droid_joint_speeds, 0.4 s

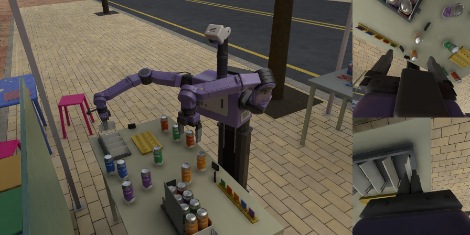R joints 110 68 47 59 84 88 -21, 505 -615 92, 0 0 -100, -34 -94 0, 7. L joints 145 25 46 91 -11 -98 72, 503 139 331, 0 0 -100, 0 -100 0, 94. Torso joints 741. Base. Camera 1323 878 1057, -62 -62 -49, -68 73 -6

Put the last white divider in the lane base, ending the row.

[-0.24, -0.05, 0.04, -0.08, 0.16, -0.21, 0.04, 1.00, 0.00, 0.00, 0.00, 0.00, 0.00, 0.00, 0.00, 0.00, 0.000, 0.000, 0.000, 0.000]
